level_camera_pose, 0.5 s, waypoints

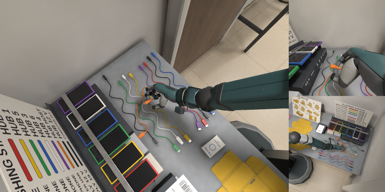R -15 597 167, -65 69 -33, -45 0 90, 1, tips 18 35 107, 18 57 108, 7 45 62. Base. Camera 719, -5 95 31, 100 5 0
R496649292435569467455500590001t500500500i500500500m500500500 B500500500

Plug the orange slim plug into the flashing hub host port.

R496650292436569467455501589000t501510495i502491495m500500501 B530499462
